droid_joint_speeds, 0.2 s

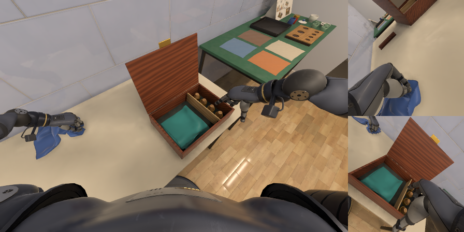R joints 96 80 -98 135 81 -51 12, 402 -221 223, 0 1 -100, 71 71 1, 72, tips 15 -13 123, 15 105 124, 6 44 74, -10 40 66, -22 39 60. L joints 33 80 -63 71 136 -54 -94, 422 520 16, 1 0 -100, -54 84 -1, 0, tips 14 -40 126, 17 -52 126, 6 -43 75, -10 -40 66, -21 -39 60. Torso joints 725. Base. Head 0 57. Camera 118 -1 623, 54 0 -84, 0 -100 0

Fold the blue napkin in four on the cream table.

[0.00, 0.01, 0.00, 0.00, 0.01, 0.00, -0.01, 0.25, 0.000, 0.000, 0.000, 0.000, 0.000, 0.000, 0.000, 0.000, 0.000, 0.000, 0.000, 0.000, 0.000, 0.000, 0.000, 0.01, 0.00, 0.00, 0.01, -0.02, 0.00, 0.02, 1.00, 0.004, -0.050, -0.027, 0.009, 0.051, -0.024, 0.000, 0.003, -0.009, 0.000, 0.000, -0.006, 0.000, 0.000, 0.000, 0.000, 0.000, 0.000, 0.00, 0.00, 0.00]
